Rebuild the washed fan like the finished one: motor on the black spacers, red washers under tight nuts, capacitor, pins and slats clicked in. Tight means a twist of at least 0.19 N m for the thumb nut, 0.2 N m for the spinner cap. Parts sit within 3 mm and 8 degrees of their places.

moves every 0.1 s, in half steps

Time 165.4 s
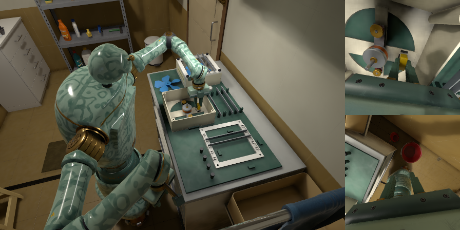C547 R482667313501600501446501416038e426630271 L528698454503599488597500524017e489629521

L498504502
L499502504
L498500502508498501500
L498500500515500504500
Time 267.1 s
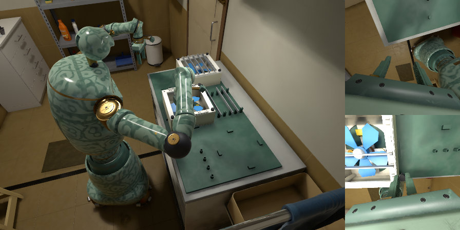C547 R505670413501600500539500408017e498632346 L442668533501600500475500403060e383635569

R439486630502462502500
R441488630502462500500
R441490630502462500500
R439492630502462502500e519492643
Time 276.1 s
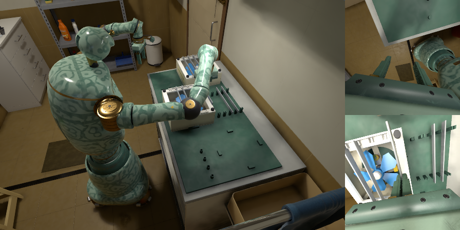C547 R532669455501600502597499523003e510639391 L442668533501600500475500403060e383635569

R370466466501502504500
R368482466501502504500
R371496468501502504500e497486460
R390518472
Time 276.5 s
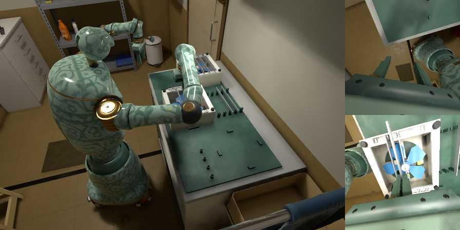C547 R506664449500600503598499521003e509633379 L442668533501600500475500403060e383635569

R417536480501500504500
R454542490
R479538496
R494524499
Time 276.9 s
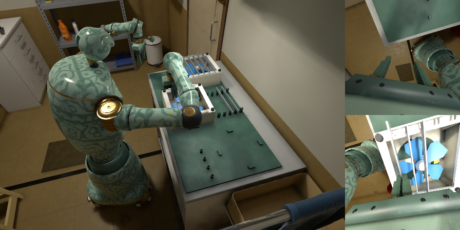C547 R494671446499600503598500521003e509637377 L442668533501600500475500403060e383635569

hold
R498500500502500500500
hold
hold
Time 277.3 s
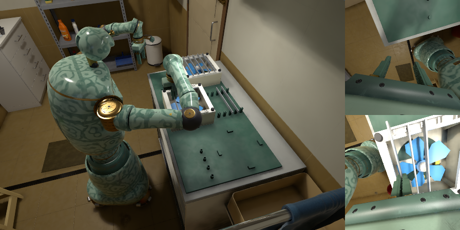C547 R494674446499600504598500521003e509638377 L442668533501600500475500403060e383635569

R500504498
R500510498500502500500
R500516500
R498516500
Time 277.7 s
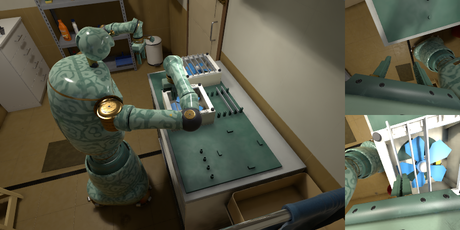C547 R494676446499600504598500520003e509640376 L442668533501600500475500403060e383635569

R498514498
R500510498
R499506496
R501504494
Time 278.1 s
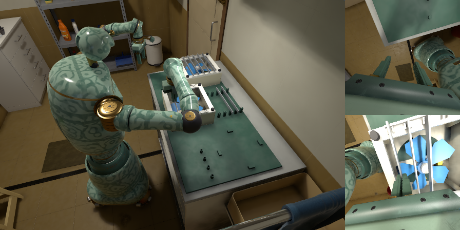C547 R494678446499600504598500520003e509641376 L442668533501600500475500403060e383635569

R499504496498500498500
R500504498496500499500
R500504500496500499500
R500504500496500499500
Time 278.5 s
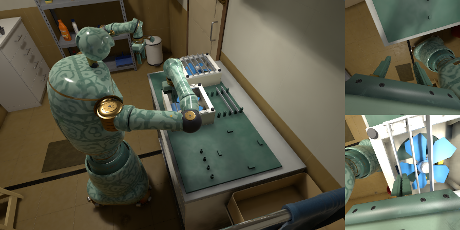C547 R494679446499600501598500520003e509641376 L442668533501600500475500403060e383635569

hold
hold
hold
R498508500
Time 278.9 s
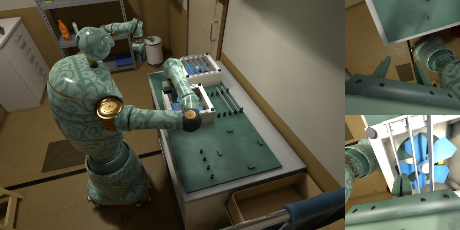C547 R494680446500600500598500520003e509641377 L442668533501600500475500403060e383635569

R498514500
R498512498
hold
hold
R498504498
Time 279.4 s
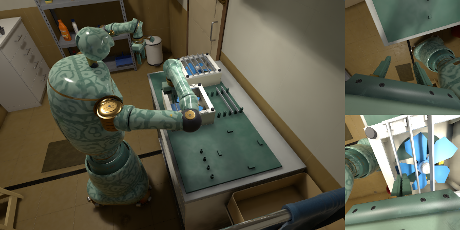C547 R494680446500600500598500520003e509641377 L442668533501600500475500403060e383635569

R498498498
hold
hold
hold
R500496500
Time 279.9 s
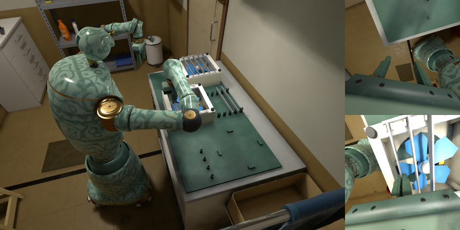C547 R494680446500600500598500520003e509641377 L442668533501600500475500403060e383635569

R500498500500500500517
hold
hold
hold
R500492500
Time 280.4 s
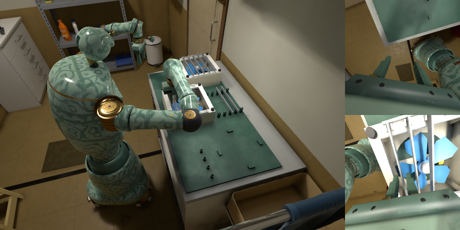C547 R494680446500600500598500520020e509641377 L442668533501600500475500403060e383635569

R498480500
R504470501500500500490
R514466502
R525472506500500500490e499490508
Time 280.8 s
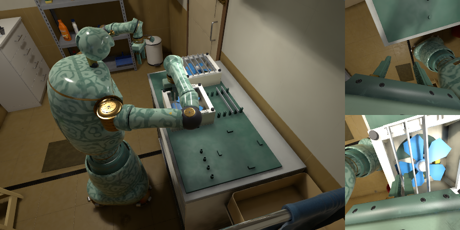C547 R496675446500600500598500520010e509637377 L442668533501600500475500403060e383635569

R536482508
R532498507
R519512503
R506514501
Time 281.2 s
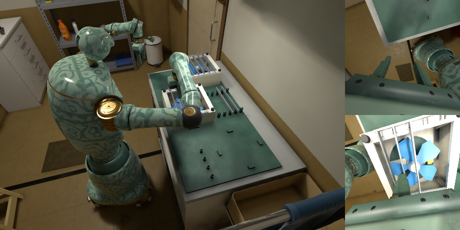C547 R502674447500600500598500521000e509638378 L442668533501600500475500403060e383635569

R500508500
hold
hold
hold
R500504498
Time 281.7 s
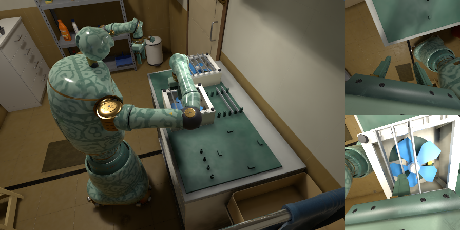C547 R502675447500600500598500521000e509639378 L442668533501600500475500403060e383635569

R500508498
R498512500
R498510500
R500510500
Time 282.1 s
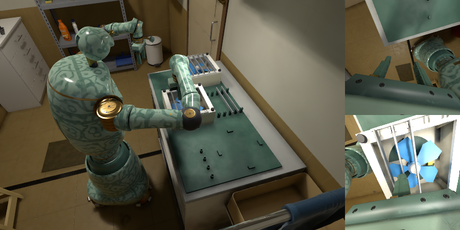C547 R502676447500600500598500520000e509640378 L442668533501600500475500403060e383635569

hold
R500510498
hold
R500506500
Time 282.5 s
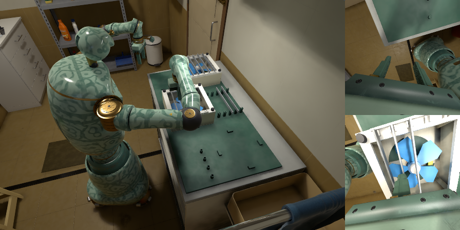C547 R502676447500600500598500520000e509640378 L442668533501600500475500403060e383635569

R502492500
R509478503
R530474507
R546484510
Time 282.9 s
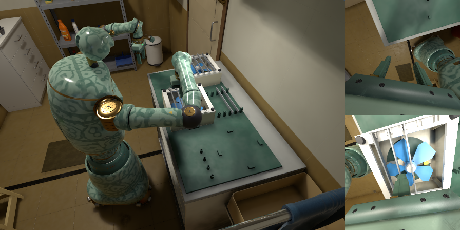C547 R506673448500600500598500520000e509638379 L442668533501600500475500403060e383635569

R540502509
R523516504
hold
R500504500
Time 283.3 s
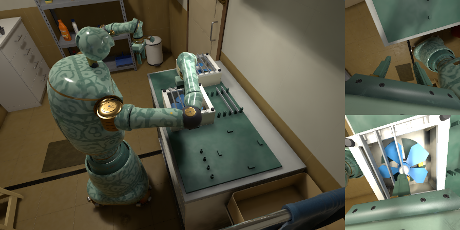C547 R511675449500600500598500521000e509640380 L442668533501600500475500403060e383635569

hold
hold
R500504498
R500510498
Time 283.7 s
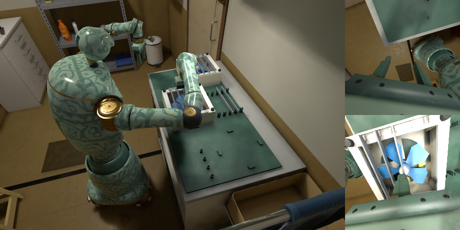C547 R511676449500600500598500521000e509640380 L442668533501600500475500403060e383635569

R500512498
R498512500
hold
hold
hold
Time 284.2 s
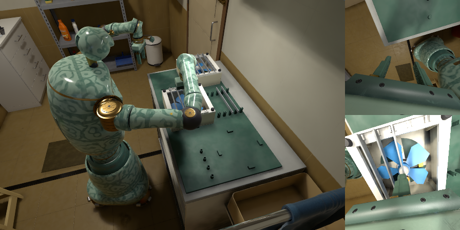C547 R511676449500600500598499520000e509641380 L442668533501600500475500403060e383635569

R500492500e501500504
R500476500500500500500e501488504
R500466498e500478500
R498466498e498476502
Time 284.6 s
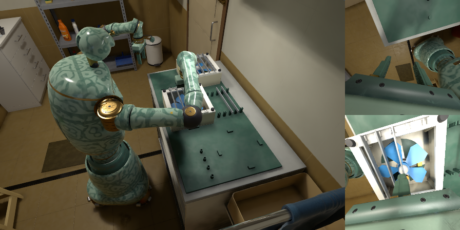C547 R511672449500600500598499521000e510638380 L442668533501600500475500403060e383635569

R498480498
hold
hold
hold
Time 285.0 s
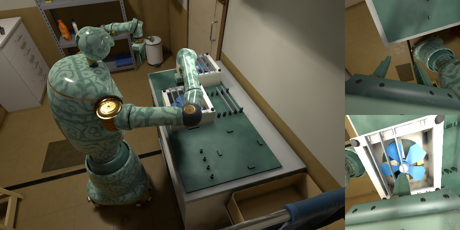C547 R511670449500600500598500521000e509637380 L442668533501600500475500403060e383635569

hold
B503499504
B507497510
B512495517
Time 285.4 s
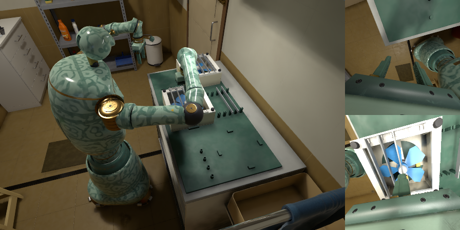C547 R512670452501600500597499522000e511637382 L442668534501600500477500403060e383635570

B516493522
B519492526
B520492527
B519493526
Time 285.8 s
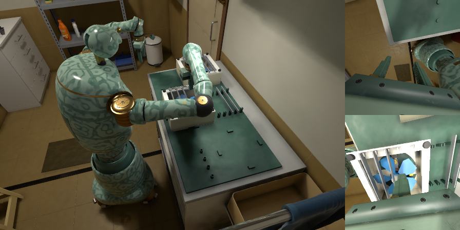C547 R518670463500600500596500530000e522637392 L442668540501600500485500401060e381635570

B516494522
B513495518
B508497511
hold
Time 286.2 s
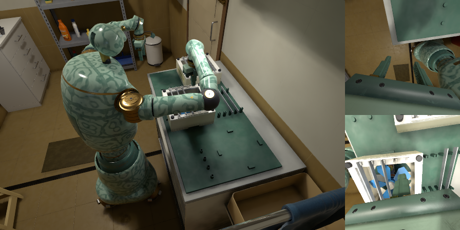C547 R522670470500600500594500534000e530637401 L442668544501600500489500401060e379635571

hold
hold
hold
hold
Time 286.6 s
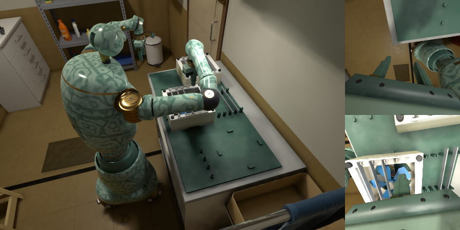C547 R521670470500600500594500534000e530637401 L442668544501600500489500401060e379635571

hold
hold
R518502497500502500510
R544504494500502500511
R580510490500504500500
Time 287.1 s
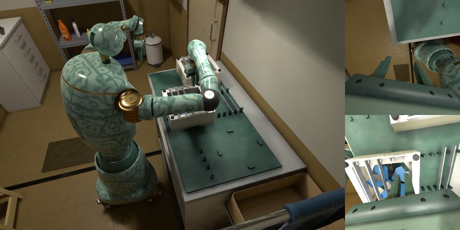C547 R525671469500600500594500533011e530638400 L442668544501600500489500401060e379635571

R611514485500506500509
R631520483500510500500
R637524482502510498500
R629532484502508498500e498538525
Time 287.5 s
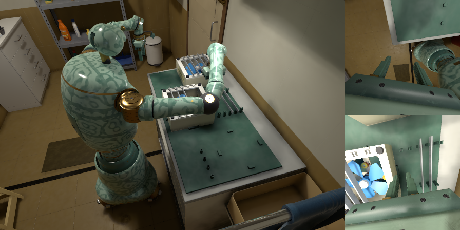C547 R551674466499600501596500527020e530642400 L442668544501600500489500401060e379635571

R609536485500506498500
R567538490500506498500
R532532495
R510518496
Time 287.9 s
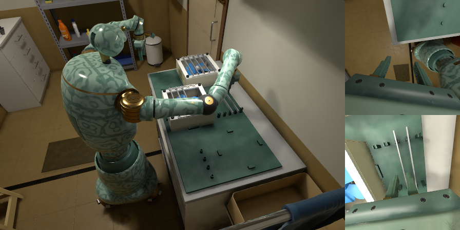C547 R567682463499600501597500524020e529648405 L442668544501600500489500401060e379635571

R502506500
hold
hold
R498514498
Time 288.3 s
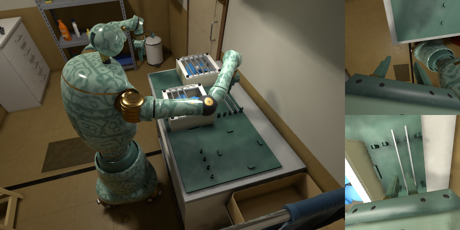C547 R567683463500600501597500524020e529649405 L442668544501600500489500401060e379635571

R498530498
R498544500
R500548500
R498546500
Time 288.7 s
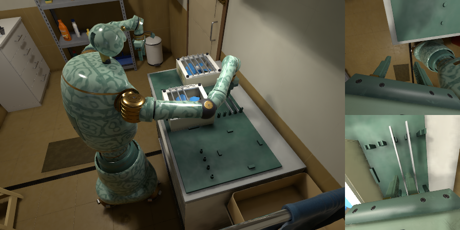C547 R567691463500600501597500524020e528654404 L442668544501600500489500401060e379635571

R500536500500500500500
R500520500
hold
hold
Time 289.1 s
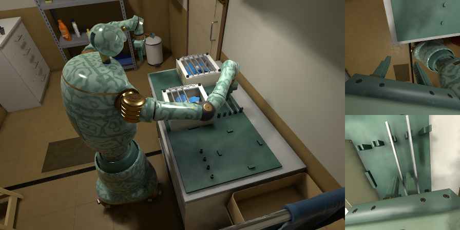C547 R567696464500600501597500524020e528657404 L442668544501600500489500401060e379635571

R498498498500500500480
hold
R500498498
hold
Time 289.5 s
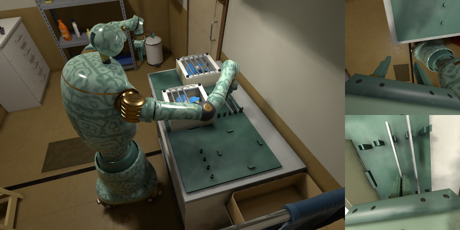C547 R567696464500600501597500524003e528657404 L442668544501600500489500401060e379635571

hold
hold
R498484500
R496464499
R481440495
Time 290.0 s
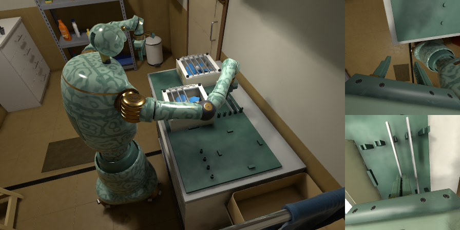C547 R567693464500600501597500524003e528655404 L442668544501600500489500401060e379635571

R459424489
R430418482502502502500
R408422475
R394430472503502504500
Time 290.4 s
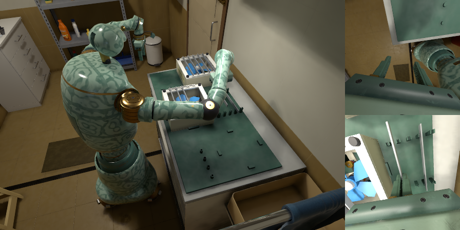C547 R554677460501600502597499523003e530646395 L442668544501600500489500401060e379635571

R385440471
R381454470501502504500e496466452
R383470470
R404494474501502504500
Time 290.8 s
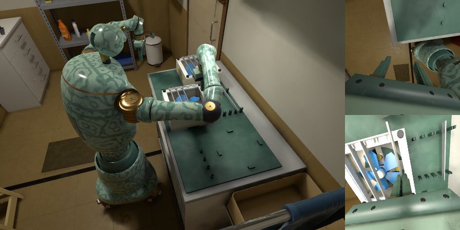C547 R530668455500600504598499522003e529638385 L442668544501600500489500401060e379635571

R428514480
R458528489
R481530495500500502500
R494520499
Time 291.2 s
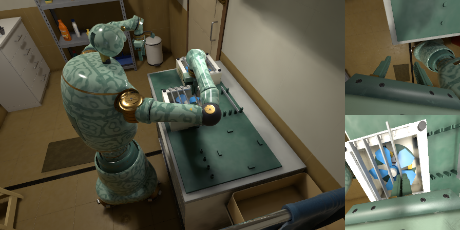C547 R520672452499600504598500521003e528639382 L442668544501600500489500401060e379635571

R498506498
hold
hold
R500506500
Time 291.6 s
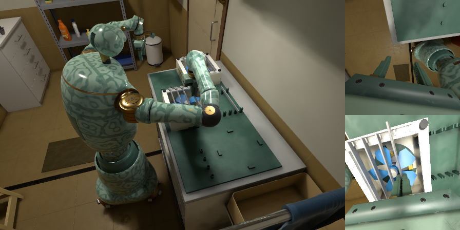C547 R520673452499600504598500521003e528640382 L442668544501600500489500401060e379635571

R502512498
R500516498
R500516498
R498514500
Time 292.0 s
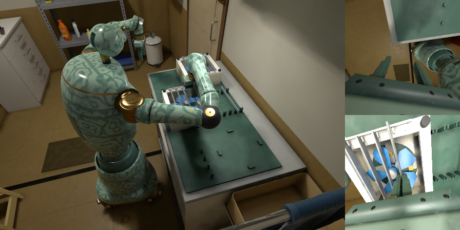C547 R520677452499600504598500521003e528642381 L442668544501600500489500401060e379635571

R500512498
R499506496
R499502494
R499502496498500498500
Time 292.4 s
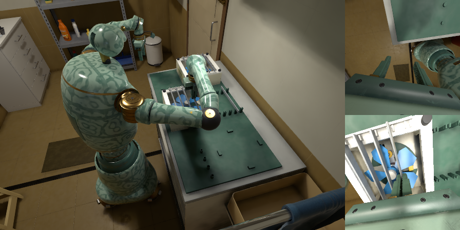C547 R520678451499600504598500521003e528643380 L442668544501600500489500401060e379635571

R500504498496500499500
R500506498496500499500
R500504500496500499500
R500502500
